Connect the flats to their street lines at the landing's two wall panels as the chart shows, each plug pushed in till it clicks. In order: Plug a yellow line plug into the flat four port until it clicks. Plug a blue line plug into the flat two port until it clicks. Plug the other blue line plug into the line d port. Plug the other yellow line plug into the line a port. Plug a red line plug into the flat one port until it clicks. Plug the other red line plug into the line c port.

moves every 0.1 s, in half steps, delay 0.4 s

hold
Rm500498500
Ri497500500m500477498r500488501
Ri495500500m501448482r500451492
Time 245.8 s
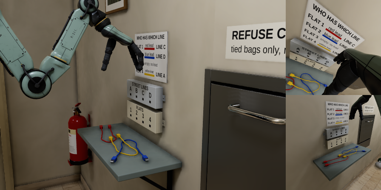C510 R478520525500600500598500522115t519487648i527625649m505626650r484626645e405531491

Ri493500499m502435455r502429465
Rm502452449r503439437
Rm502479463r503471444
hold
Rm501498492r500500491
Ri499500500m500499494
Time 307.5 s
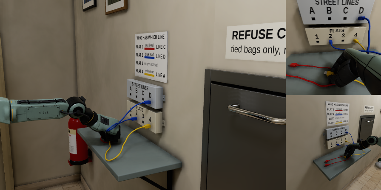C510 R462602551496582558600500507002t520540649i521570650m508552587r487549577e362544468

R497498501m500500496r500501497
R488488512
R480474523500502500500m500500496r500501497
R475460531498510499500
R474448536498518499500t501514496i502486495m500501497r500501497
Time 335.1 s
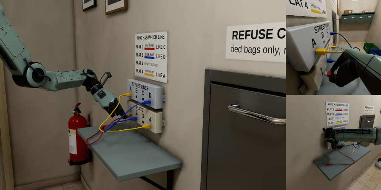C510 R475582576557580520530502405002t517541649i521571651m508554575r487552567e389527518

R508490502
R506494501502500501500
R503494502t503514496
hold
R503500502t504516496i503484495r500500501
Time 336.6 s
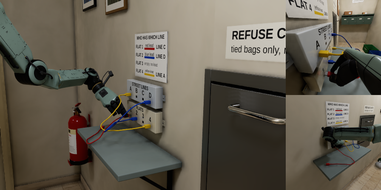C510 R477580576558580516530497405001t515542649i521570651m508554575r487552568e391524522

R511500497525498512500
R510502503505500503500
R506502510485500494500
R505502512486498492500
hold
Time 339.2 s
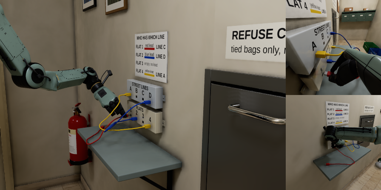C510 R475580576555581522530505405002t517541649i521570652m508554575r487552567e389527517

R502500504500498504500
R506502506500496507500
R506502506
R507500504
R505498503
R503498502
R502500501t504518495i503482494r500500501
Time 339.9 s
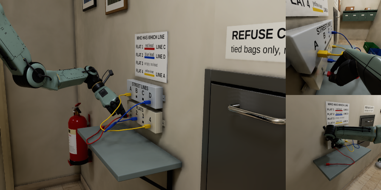C510 R476581577552582523532506405002t517541649i521570652m508554575r487552567e390527518

R503504499t504516495i503483494
R503502499t504515496i503484495
R503498502497500501500
R502498504492500498500t504517496i502484495
R501500505491500495500t504519494i502481493
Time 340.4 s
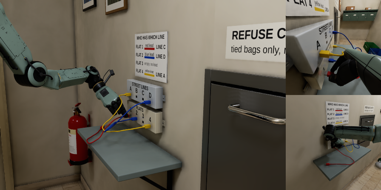C510 R477581577552582523532506405002t516541649i521570651m508554575r487552567e391526518

R503500502505500503500t505521493i503479492
R505500499517500510500t505523492i504476491
R505500499509500505500t506525491i505474490
R503500502495498497500t506527490i505472489
R501500505493498496500
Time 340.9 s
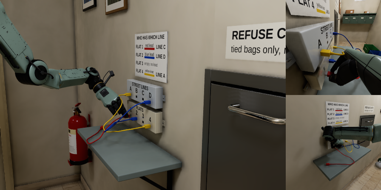C510 R477581577553582521532504405001t516542649i521570651m508554575r487552568e391525519

hold
Ri502471488
hold
hold
hold
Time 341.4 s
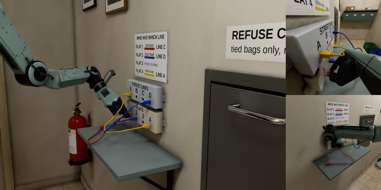C510 R478581577552582522532506405000t515544648i523571652m508554575r487552568e391525519

R498502503504512498500
R495502504506522494500
R496502507497516494500
R500502504491506495500
R502500501505500503500
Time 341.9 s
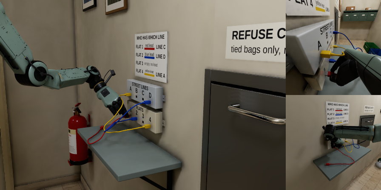C510 R478581577554581522528507404000t514543649i521571652m508554575r487552568e392525520

R505500499518500508500
R504500500505500503500
R503500506487498495500
R503502506490498497500
R502500504503500502500
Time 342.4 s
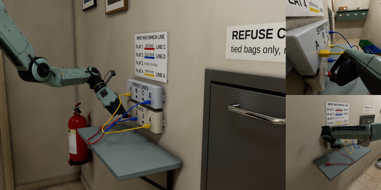C510 R477581578556580521521511403000t514544648i521571652m508554575r487552568e393523521

R503500502
hold
hold
hold
hold
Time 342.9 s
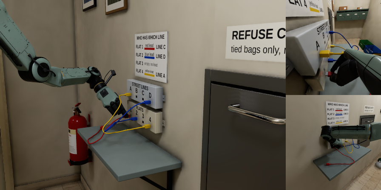C510 R478581578557580519521508403000t514544648i521571652m508554575r487552568e393522523

R502498504493498496500
R500498504483498493500
R499498506480500491500
R500500507482500492500
R502500504500500500500
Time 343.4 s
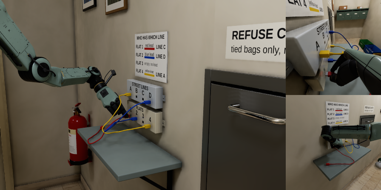C510 R478581578558580517522505403000t514544648i521571652m508554575r487552568e393522524

R504498498520500509500
R506498494527500514500
R508500495527498514500
R506500497527498514500
R504500498523500511500
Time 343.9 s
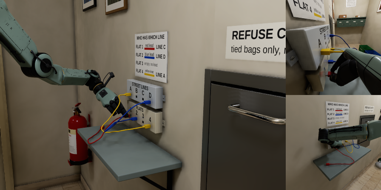C510 R477581578559579514521501402000t514544648i521571652m508554575r487552568e393520525

R503502502503500502500
R501502505486498492500
R499502509483498490500
R499500509483500493500
hold
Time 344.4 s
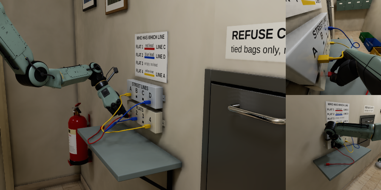C510 R478581577552581528520520404000t513543648i521570651m508554575r487552568e393525518

hold
hold
hold
R503500506491498495500t509529489i506468486
R504500509484498491500t509532488i506465485
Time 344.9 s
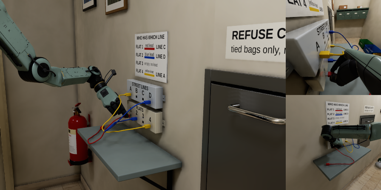C510 R478581578556580519521508403000t514543649i521571651m508554575r487552568e393522523

R505500508497500498500t509533487
R507500504512500507500i506464484
R511500502520498509500i506463483
R511500502518498508500
R507500504503498502500
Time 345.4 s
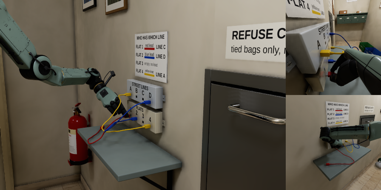C510 R478581578559580515521503402000t514545648i522572652m508554575r487552568e393520525

R504502509490498494500
R503502511
R502500508497500498500
hold
hold
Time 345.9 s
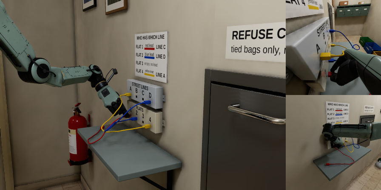C510 R479581578556580520522510403000t512545648i521571652m508554575r487552568e394522523

hold
R502500504i506465485m500500501
R502500501t509521492i504474489m500500502r500498502
Rt507502498i501493496m500499505r500497508
Rt507489500i500506498m499499511r500498507
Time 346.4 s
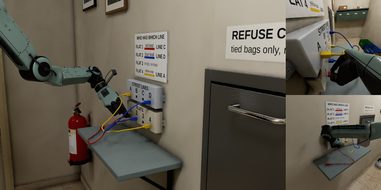C510 R479581578557580519521508403000t512545648i521571652m508554575r487552568e394521524

Rt507488501i499509499m500499507r500497508
Rt506489501i499510500m500500504r500499506
Rt502495501i499508500m500500503
Rt500499500
Rt499501500
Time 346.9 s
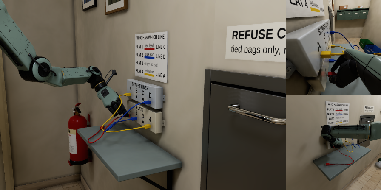C510 R479581578557580519522508403008t519536648i521575650m508553585r487549575e393522523

Rm500500502
Rt499501500i499499500m500500502
R497502498495492501500i500499500
R491506495486476501500i500498500
R490506494484476500500t500504500
R495502497491488499500t500505500i500496500
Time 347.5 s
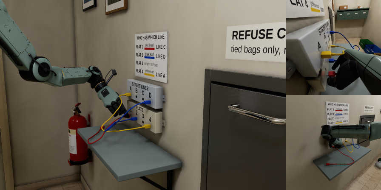C510 R479581578557580519522508403017t520532649i520583650m508552589r487548580e394522523

Rt500505500i500496500
Rt500505500i501496500
Rt500505500i501496500
Rt500505500i501496500
Rt500505499i500496500
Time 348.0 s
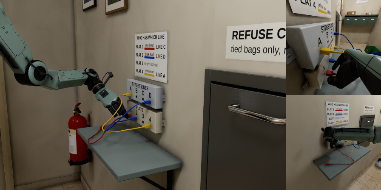C510 R477582577554582519535499406010t520537649i520580650m508552589r487548580e391525520

Rt500505500i500496500
Rt500501500i500499500
Rt500510497i501491497m500500498r500500498
Rt502519493i503482494m500499496r500500496
Rt503525491i504477492
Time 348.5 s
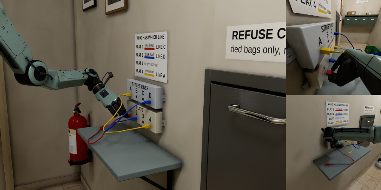C510 R477582577554582519535499406002t520543649i521575650m508553589r487548580e391525520

Rm500500496r500500496
Rm500500496r500500497
Rm500500496r500500497
Rm500500496r500501497
hold
R503500502497500498500t503528488i504472489m500500496r500501497
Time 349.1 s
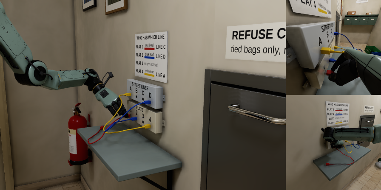C510 R477582577554582519535499406000t519545649i522574650m508552585r487548575e391525520

R506500506490500497500t503529487i504471488r500501497
R508500507497500498500m500501497r500501497
R513500505510500503500i503470487m500501498
R515500506510498506500i492473488r500501498
R513504505501498503500
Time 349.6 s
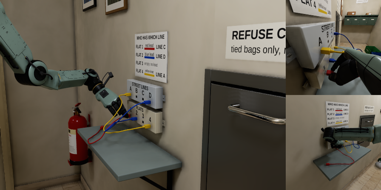C510 R477582578555582518535497406000t518545648i521574650m508552579r487550571e391524522

R510510506495498501500
R510512511
R512514512
R513516510t512523491i498477489m500501499r500501500
R515518506
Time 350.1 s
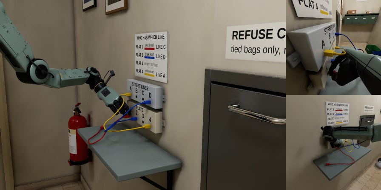C510 R479580579555581520534500406000t510551646i529567649m508553576r487551567e392523522

R515518502500498504500
R509518501
R509514501
R507512504
R506512506
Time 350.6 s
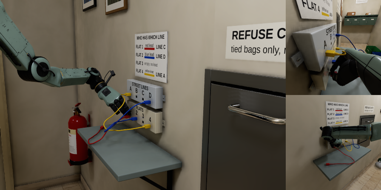C510 R480580579556581519534499406000t507550645i522568649m508554575r487552567e393522523

R507514509
R508516507
R509516505
hold
R509516505
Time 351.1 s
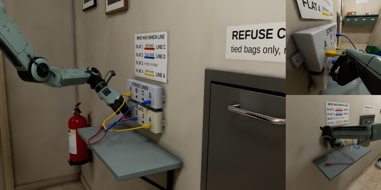C510 R480580579555581519534499406000t508550646i523569649m508554575r487552567e393522523

hold
hold
R505508503t514521492i503478490m500500501r500499501
R500500500t512506498i501490496m500499506r500498505
R500498500t508489502i498505500m500497510r500497510
Rt507483503i498511501m500499509r500499509
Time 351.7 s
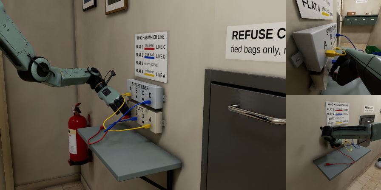C510 R480580579555581519534499406000t508550646i523569649m508554575r487552567e393522523

R498500496t506481503i497512501m500501506r500499507
R492502493t504488502i497511502m500502504r500499504
R489504491t503496500i498507500m500500503
R487504490t500501500i499502500
R491504492i500499500m499499502
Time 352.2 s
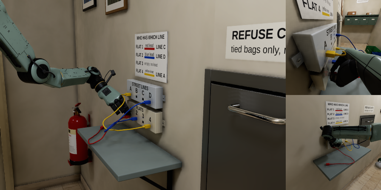C510 R480579579554582520535500406006t516539648i522575649m508552585r487549577e392524521

Ri500498500
R500500500i500497500
hold
Ri500497500
Ri500499500
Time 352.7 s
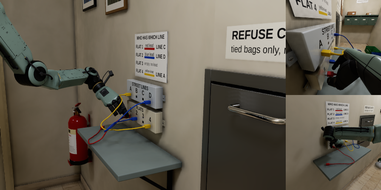C510 R477580577554582520535499406016t520533649i520583650m508552589r487548580e390525519

Ri500499500
R501502498501498498500
R502506497506490494500
R501508494508484491500
R501508491509482489500
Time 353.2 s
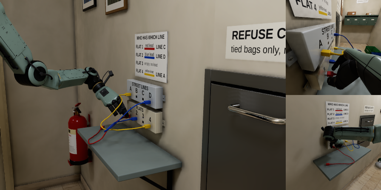C510 R477580577554582519535499406014t519533649i520580650m508552590r487548580e391525519

R501508491509482489500
R501510491512482488500
R502510492512482488500
R503512490509482489500
R502510492508484491500
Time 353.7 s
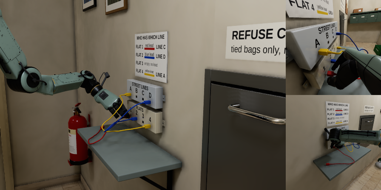C510 R478582576557576532547502412014t519533649i520580650m508552590r487548580e385532509

hold
hold
Ri500499499
hold
hold
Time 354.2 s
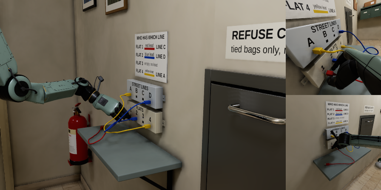C510 R478584575557568545560504420014t519533649i520580650m508552590r487548580e381537499

hold
R500500500
R501502503t500502500i499501501
Rt500506500i500498501
hold
